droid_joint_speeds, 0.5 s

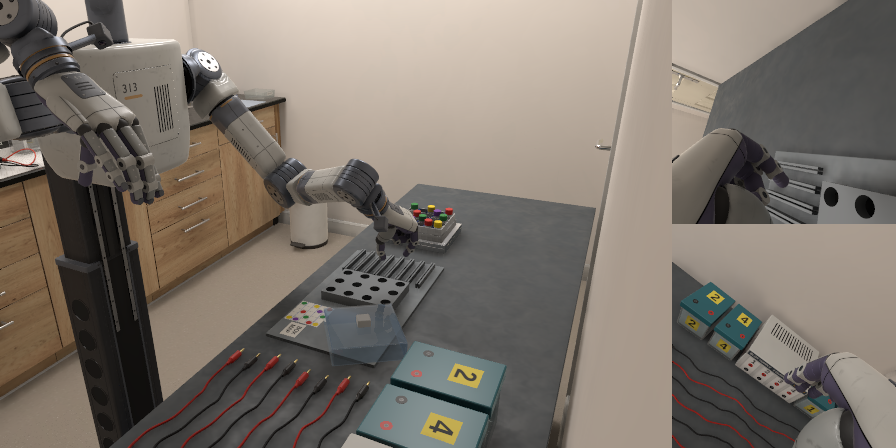R joints 102 87 -72 123 -95 85 -144, 444 -375 422, 0 0 -100, 100 0 0, 96, tips 15 -12 123, 21 106 124, 4 106 125, -13 107 122, -28 104 102. L joints 40 7 -35 79 -16 -111 57, 604 190 113, -21 23 -95, -72 -69 -1, 24, tips 15 -20 124, 15 -74 125, 6 -44 74, -10 -40 66, -21 -39 59. Torso joints 825. Base. Camera 985 -832 632, -42 82 -38, 89 45 -1

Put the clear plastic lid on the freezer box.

[0.00, 0.00, 0.00, 0.00, 0.00, 0.00, 0.00, 0.00, 0.000, 0.000, 0.000, 0.000, 0.000, 0.000, 0.000, 0.000, 0.000, 0.000, 0.000, 0.000, 0.000, 0.000, 0.000, 0.04, -0.25, -0.22, -0.06, 0.12, 0.20, 0.34, 0.74, 0.000, 0.000, 0.000, 0.000, 0.000, 0.000, 0.000, 0.000, 0.000, 0.000, 0.000, 0.000, 0.000, 0.000, 0.000, -0.001, 0.000, 0.000, 0.000]
